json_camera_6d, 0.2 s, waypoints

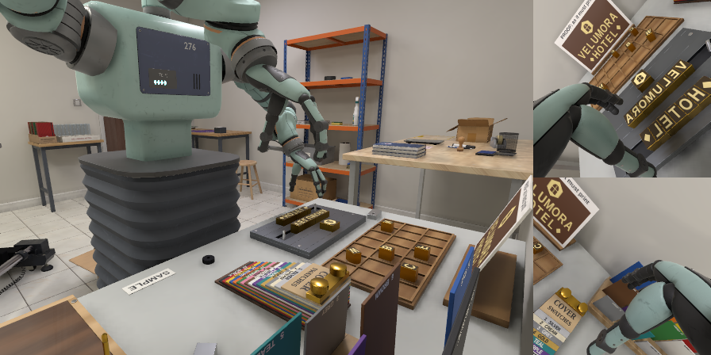R 32 -40 416, 0 98 22, 76 14 -63, 81, tips 13 -10 103, 18 89 104, 3 90 105. L 109 38 835, 1 98 21, -76 -13 64, 81, tips 12 9 103, 20 -89 104, 5 -82 106. Base. Camera 303, 0 -98 -22
{"right": {"position": [0.032, -0.040, 0.416], "rotation": [0.650, -0.169, 0.741, 0.760, 0.143, -0.634], "gripper": 0.081, "thumb": [0.013, -0.010, 0.103], "index": [0.018, 0.089, 0.104], "middle": [0.003, 0.090, 0.105]}, "left": {"position": [0.109, 0.038, 0.835], "rotation": [-0.652, 0.168, -0.740, -0.758, -0.126, 0.639], "gripper": 0.081, "thumb": [0.012, 0.009, 0.103], "index": [0.020, -0.089, 0.104], "middle": [0.005, -0.082, 0.106]}, "base": [0.000, 0.000, 0.000]}

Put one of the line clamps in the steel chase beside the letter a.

{"right": {"position": [0.032, -0.040, 0.416], "rotation": [0.651, -0.169, 0.740, 0.759, 0.142, -0.635], "gripper": 0.081, "thumb": [0.013, -0.010, 0.103], "index": [0.018, 0.089, 0.104], "middle": [0.003, 0.090, 0.105]}, "left": {"position": [0.111, 0.038, 0.833], "rotation": [-0.652, 0.169, -0.739, -0.758, -0.136, 0.637], "gripper": 0.081, "thumb": [0.012, 0.009, 0.104], "index": [0.020, -0.087, 0.105], "middle": [0.005, -0.088, 0.105]}, "base": [0.001, 0.000, 0.000]}
